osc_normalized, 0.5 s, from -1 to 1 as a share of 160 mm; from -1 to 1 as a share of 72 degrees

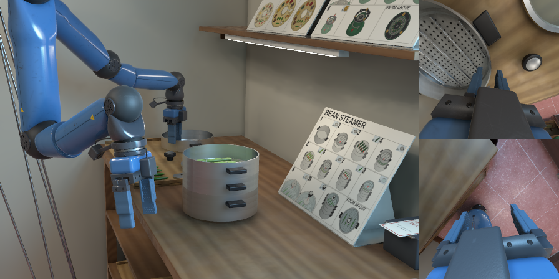R 251 -515 150, 9 -15 -98, -60 -80 7, 94. L 593 477 62, 0 0 -100, -71 -71 0, 31. Base. Camera 39 -1585 559, 31 92 -23, 95 -32 1

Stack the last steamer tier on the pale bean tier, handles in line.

[0.000, 0.000, 0.000, 0.000, 0.000, 0.000, -1.00, -0.001, 0.000, -0.124, 0.000, 0.000, 0.000, 0.35, 0.000, 0.000, 0.000]
